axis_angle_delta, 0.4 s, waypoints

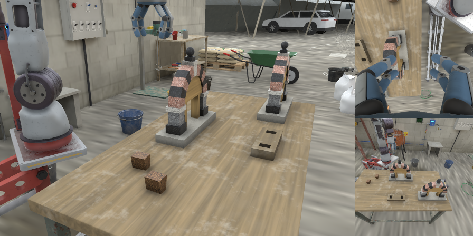R 653 -165 359, 1 2 -100, -47 88 2, 75, tips 18 -46 146, 18 45 146, -18 45 146, -18 -45 146. Base. Camera 174 -1028 423, 52 78 -35, 83 -56 0

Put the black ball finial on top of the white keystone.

position: -1.2 0.8 0.0; rotation: 0.55 0.84 -0.07 0.3; gripper: 7.5; thumb: 0.0 0.0 0.0; index: 0.0 0.0 0.0; middle: 0.0 0.0 0.0; ring: 0.0 0.0 0.0
base: 0.0 0.0 0.0
